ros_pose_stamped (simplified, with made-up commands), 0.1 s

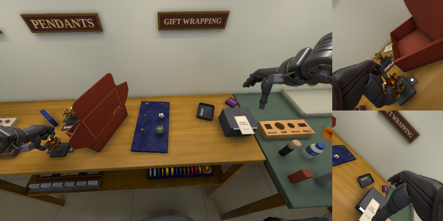R 434 -312 257, 0 0 -100, 100 0 0, 81, tips 13 -10 103, 18 89 104, 3 90 105, -11 90 102, -24 88 86. L 436 407 72, -2 0 -100, -100 8 2, 11, tips 14 -23 90, 15 -56 92, 5 -36 63, -8 -34 55, -18 -33 50. Base. Camera 130 -7 565, 65 -6 -76, -9 -100 0
right_pose: {position: {x: 0.4345, y: -0.3116, z: 0.2575}, orientation: {x: -0.707, y: -0.707, z: 0.001, w: 0.001}}
right_gripper: {position: 0.0806}
right_thumb: {thumb_x: 0.0125, thumb_y: -0.0103, thumb_z: 0.1033}
right_index: {index_x: 0.0178, index_y: 0.0890, index_z: 0.1043}
right_middle: {middle_x: 0.0033, middle_y: 0.0896, middle_z: 0.1053}
right_ring: {ring_x: -0.0105, ring_y: 0.0899, ring_z: 0.1022}
right_little: {little_x: -0.0237, little_y: 0.0878, little_z: 0.0858}
left_pose: {position: {x: 0.4359, y: 0.4075, z: 0.0718}, orientation: {x: 0.677, y: -0.736, z: -0.005, w: 0.006}}
left_gripper: {position: 0.0105}
left_thumb: {thumb_x: 0.0138, thumb_y: -0.0230, thumb_z: 0.0901}
left_index: {index_x: 0.0148, index_y: -0.0557, index_z: 0.0916}
left_middle: {middle_x: 0.0048, middle_y: -0.0365, middle_z: 0.0625}
left_ring: {ring_x: -0.0085, ring_y: -0.0338, ring_z: 0.0553}
left_little: {little_x: -0.0184, little_y: -0.0325, little_z: 0.0497}
base: {forward: 0.0000, left: 0.0000, turn_left: 0.000}

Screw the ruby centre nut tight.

right_pose: {position: {x: 0.4345, y: -0.3117, z: 0.2574}, orientation: {x: -0.707, y: -0.707, z: 0.001, w: 0.001}}
left_pose: {position: {x: 0.4367, y: 0.4076, z: 0.0732}, orientation: {x: 0.847, y: -0.532, z: -0.002, w: 0.003}}
left_gripper: {position: 0.0107}
left_thumb: {thumb_x: 0.0138, thumb_y: -0.0229, thumb_z: 0.0901}
left_index: {index_x: 0.0153, index_y: -0.0564, index_z: 0.0918}
left_middle: {middle_x: 0.0047, middle_y: -0.0365, middle_z: 0.0627}
left_ring: {ring_x: -0.0085, ring_y: -0.0338, ring_z: 0.0550}
left_little: {little_x: -0.0182, little_y: -0.0325, little_z: 0.0498}
